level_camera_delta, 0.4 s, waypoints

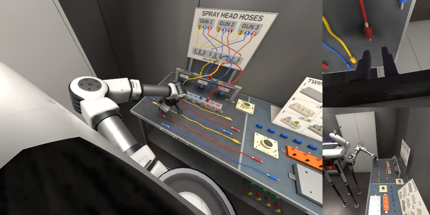R -9 534 453, -43 87 22, -43 1 -90, 22. Base. Camera 595, 0 75 67, 100 0 0

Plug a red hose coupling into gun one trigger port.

R522545498499511502500 B500500500
